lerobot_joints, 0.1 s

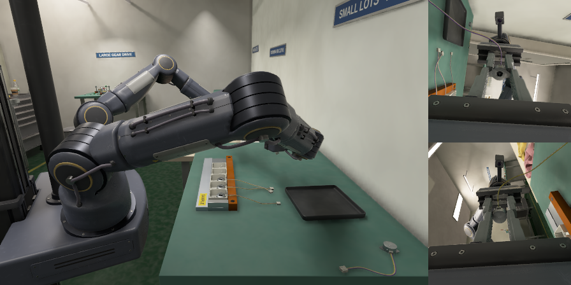R joints 28 62 39 76 40 63 -24, 570 -23 1054, -1 100 -1, -8 -1 -100, 24. L joints 12 57 13 77 64 73 -35, 569 3 1054, 0 -100 1, 8 1 100, 35. Torso joints 538. Base. Camera 106 -736 1259, 37 88 -29, 92 -39 -2
{"right_j1.pos": 27.9, "right_j2.pos": 61.8, "right_j3.pos": 39.2, "right_j4.pos": 76.5, "right_j5.pos": 40.2, "right_j6.pos": 63.0, "right_j7.pos": -23.7, "right_grip.pos": 21, "left_j1.pos": 11.9, "left_j2.pos": 56.7, "left_j3.pos": 13.4, "left_j4.pos": 77.3, "left_j5.pos": 63.7, "left_j6.pos": 72.8, "left_j7.pos": -35.4, "left_grip.pos": 32, "t1.pos": 537.9, "forward.pos": 0.0, "left.pos": 0.0, "turn_left.pos": 0.0}

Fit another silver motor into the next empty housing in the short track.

{"right_j1.pos": 27.9, "right_j2.pos": 62.0, "right_j3.pos": 39.1, "right_j4.pos": 76.4, "right_j5.pos": 40.2, "right_j6.pos": 63.1, "right_j7.pos": -23.6, "right_grip.pos": 38, "left_j1.pos": 11.9, "left_j2.pos": 56.7, "left_j3.pos": 13.4, "left_j4.pos": 77.2, "left_j5.pos": 63.6, "left_j6.pos": 72.9, "left_j7.pos": -35.2, "left_grip.pos": 29, "t1.pos": 537.9, "forward.pos": 0.1, "left.pos": 0.2, "turn_left.pos": 0.0}
